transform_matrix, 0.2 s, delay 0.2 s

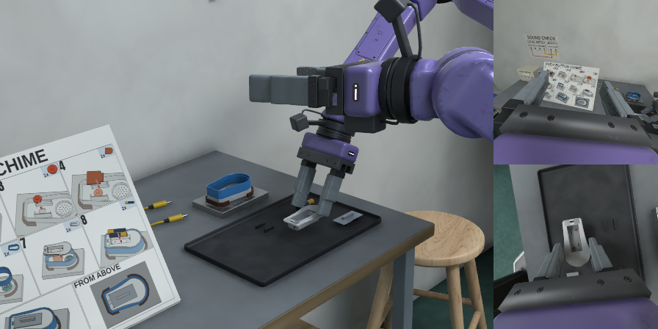R 484 -142 62, 29 39 -88, 80 -60 0, 48. L 473 325 426, 92 -39 -8, -40 -90 -17, 94. Base. Camera 375 1195 684, 15 -91 -37, -99 -15 -4
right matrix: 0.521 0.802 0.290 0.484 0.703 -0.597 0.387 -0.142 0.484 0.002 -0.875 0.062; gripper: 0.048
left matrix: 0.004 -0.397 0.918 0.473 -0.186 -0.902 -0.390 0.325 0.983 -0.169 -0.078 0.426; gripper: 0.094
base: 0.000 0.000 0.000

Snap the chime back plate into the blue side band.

right matrix: 0.521 0.804 0.288 0.537 0.704 -0.595 0.388 -0.192 0.483 0.001 -0.876 0.089; gripper: 0.042
left matrix: 0.004 -0.397 0.918 0.472 -0.186 -0.902 -0.390 0.325 0.983 -0.169 -0.078 0.426
